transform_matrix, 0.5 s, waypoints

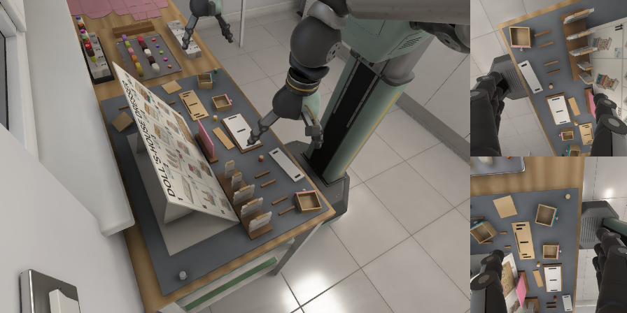R 454 -254 1004, 0 0 -100, -100 -2 0, 126, tips 0 -75 145, 23 74 147, 0 74 147, -23 74 147. L 455 208 1018, 0 0 -100, 94 -34 0, 126, tips 0 76 145, 23 -74 147, 0 -74 147, -23 -74 147. Base. Camera 747 492 1471, -29 -51 -81, -89 44 5
right matrix: 0.022 -1.000 -0.004 0.454 -1.000 -0.022 0.001 -0.254 -0.001 0.004 -1.000 1.004; gripper: 0.126; thumb: 0.000 -0.075 0.145; index: 0.023 0.074 0.147; middle: 0.000 0.074 0.147; ring: -0.023 0.074 0.147
left matrix: 0.338 0.941 0.004 0.455 0.941 -0.338 -0.002 0.208 0.000 0.004 -1.000 1.018; gripper: 0.126; thumb: 0.000 0.076 0.145; index: 0.023 -0.074 0.147; middle: 0.000 -0.074 0.147; ring: -0.023 -0.074 0.147
base: 0.000 0.000 0.000

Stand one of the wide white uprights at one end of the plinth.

right matrix: 0.020 -1.000 -0.005 0.455 -1.000 -0.020 -0.001 -0.253 0.000 0.005 -1.000 1.004
left matrix: -0.018 1.000 0.003 0.446 1.000 0.018 0.004 0.275 0.004 0.003 -1.000 1.010
